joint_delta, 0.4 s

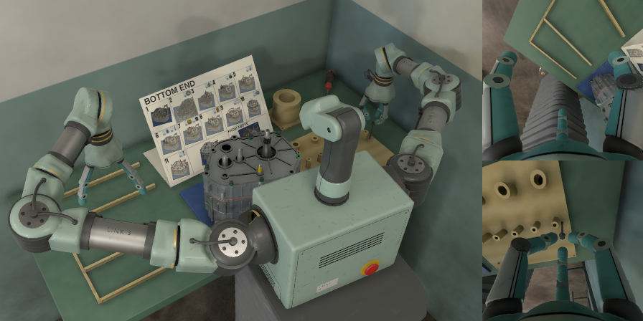R joints 90 57 -106 57 -108 91 -83, 538 -542 100, 0 0 -100, -58 -82 0, 21, tips 0 -18 146, 16 9 147, -16 9 147. L joints 117 67 -97 111 -120 128 -11, 409 368 312, 0 0 -100, 98 -19 0, 142, tips 0 82 146, 71 -41 147, -71 -41 147. Torso joints 353. Base. Camera -555 472 1295, 64 -30 -70, -42 -91 0

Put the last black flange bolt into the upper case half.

R465491510486511467509499t500500499i500500500m500500500 Lt500500500i500500500m500500500 B500500500
